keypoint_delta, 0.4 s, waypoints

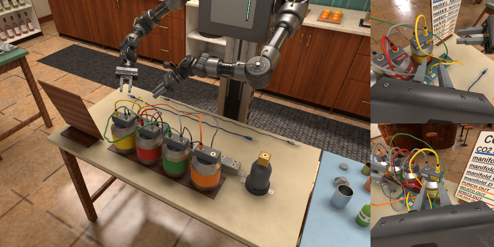R -289 697 1113, 3 39 -92, -98 -15 -9, 28. L -137 682 1052, -78 60 -18, -16 9 98, 28. Base. Camera 935, 0 63 77, 100 0 0

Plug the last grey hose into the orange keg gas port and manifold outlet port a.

R546503566486527512492508505 L567423482530527541518538539 B500500500
